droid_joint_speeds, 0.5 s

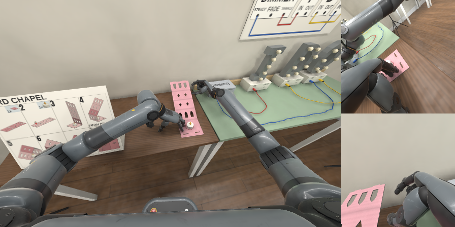R joints 31 36 -21 79 83 -25 18, 747 -175 867, 30 82 -49, 94 -17 28, 30, tips 17 14 124, 26 78 125, 6 44 75, -13 40 67. L joints 38 38 -48 117 64 -73 -14, 466 -15 821, 0 5 -100, -13 99 5, 96, tips 17 13 122, 29 -106 123, 6 -107 124, -18 -107 121. Torso joints 579. Base. Camera 126 -2 1332, 66 -2 -75, -3 -100 0

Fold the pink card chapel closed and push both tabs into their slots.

[0.07, 0.03, -0.04, 0.31, -0.73, -0.52, 1.39, 0.69, 0.000, 0.000, 0.000, 0.000, 0.000, 0.000, 0.000, 0.000, 0.000, 0.000, 0.000, 0.000, 0.00, 0.00, 0.00, 0.00, 0.00, 0.00, 0.00, 0.00, 0.000, 0.000, 0.000, 0.000, 0.000, 0.000, 0.000, 0.000, 0.002, 0.000, 0.000, 0.000, 0.000, 0.000, 0.000, 0.000]
